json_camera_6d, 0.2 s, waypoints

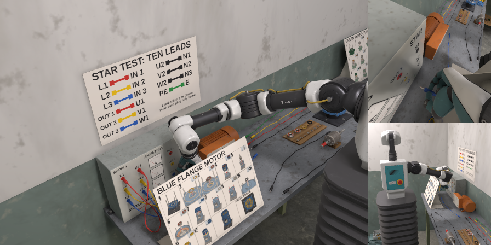R -4 200 1318, -42 79 45, 73 0 68, 0, tips 18 36 106, 19 55 108, 7 45 63, -10 43 56, -22 42 51. Base. Camera 1004, -9 -85 -52
{"arm": {"position": [-0.004, 0.200, 1.318], "rotation": [-0.541, -0.615, 0.573, 0.729, -0.005, 0.684], "gripper": 0.000, "thumb": [0.018, 0.036, 0.106], "index": [0.019, 0.055, 0.108], "middle": [0.007, 0.045, 0.063], "ring": [-0.010, 0.043, 0.056], "little": [-0.022, 0.042, 0.051]}, "base": [0.000, 0.000, 0.000]}

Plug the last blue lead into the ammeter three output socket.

{"arm": {"position": [-0.013, 0.203, 1.333], "rotation": [-0.539, -0.618, 0.572, 0.727, 0.002, 0.687], "gripper": 0.000, "thumb": [0.020, 0.044, 0.102], "index": [0.021, 0.046, 0.102], "middle": [0.007, 0.045, 0.063], "ring": [-0.011, 0.043, 0.056], "little": [-0.022, 0.042, 0.051]}, "base": [0.000, 0.000, 0.000]}
